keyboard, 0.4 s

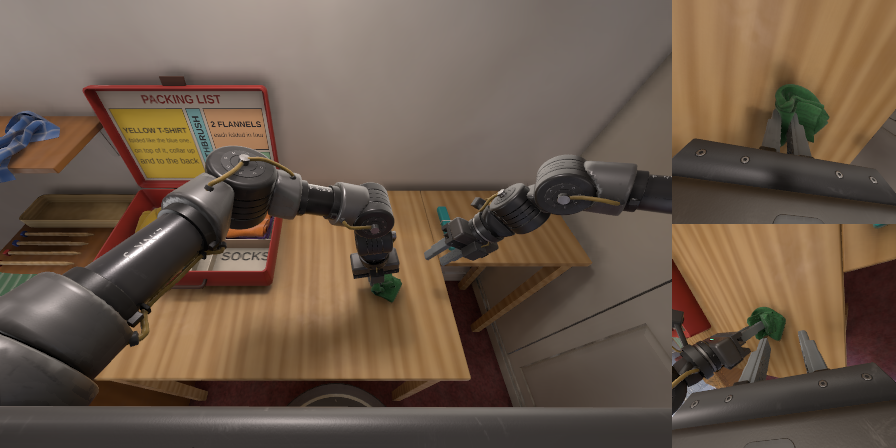R 247 560 336, -47 88 2, 88 47 -3, 40. L 106 659 323, 14 99 1, 99 -14 9, 9. Base. Head 0 52. Camera 690, 0 79 62, 100 0 0

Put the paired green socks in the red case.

L> a11 r26 w2 q1 l3 x4
